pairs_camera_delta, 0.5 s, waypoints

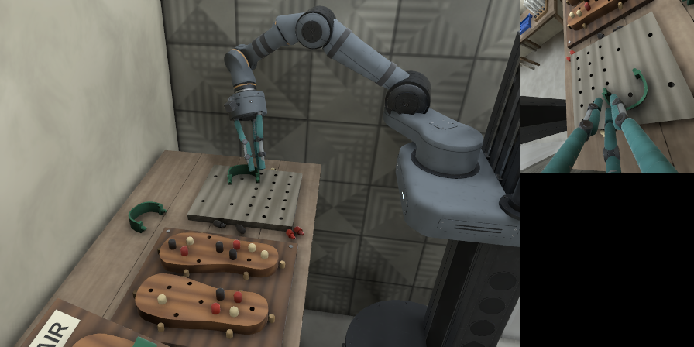R -7 -22 1164, 16 98 -6, -97 15 -21, 20. Camera 648, 0 -84 -54

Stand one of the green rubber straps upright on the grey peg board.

position x=+3 y=+10 z=+0 rotation rx=+0.0 ry=-0.2 rz=+0.4 grip=-20
